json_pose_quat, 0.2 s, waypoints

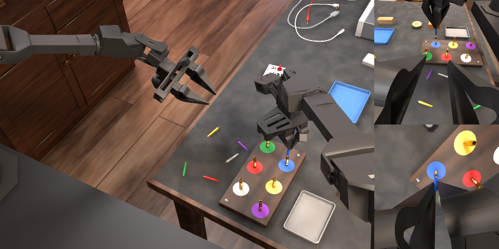R 440 -197 99, 0 0 -100, -83 55 0, 3. L 442 4 171, -2 -88 -47, -97 14 -21, 28. Camera -136 -346 853, 53 39 -75, 48 -87 -11
{"right": {"position": [0.440, -0.197, 0.099], "rotation": [0.003, 0.474, -0.881, 0.001], "gripper": 0.003}, "left": {"position": [0.442, 0.004, 0.171], "rotation": [0.323, 0.519, -0.682, 0.402], "gripper": 0.028}}

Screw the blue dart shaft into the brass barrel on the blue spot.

{"right": {"position": [0.440, -0.198, 0.099], "rotation": [0.003, 0.287, -0.958, 0.002], "gripper": 0.000}, "left": {"position": [0.442, 0.003, 0.170], "rotation": [0.323, 0.520, -0.682, 0.401]}}
